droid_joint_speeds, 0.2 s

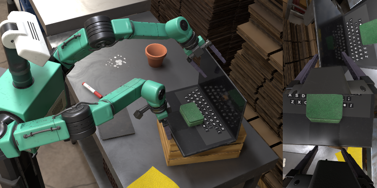R joints 106 -22 -111 56 108 -65 39, 500 200 176, 21 15 -97, 60 -80 0, 80. L joints 141 -5 133 91 79 42 39, 619 418 350, 68 11 -73, -62 -46 -64, 80. Torso joints 945. Camera 686 -724 1328, -21 67 -72, 95 32 3

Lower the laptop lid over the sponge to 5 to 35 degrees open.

[0.01, 0.01, 0.00, 0.02, 0.00, 0.00, 0.01, 0.00, 0.01, 0.00, 0.00, 0.01, 0.00, 0.00, -0.01, 0.00, 0.000]
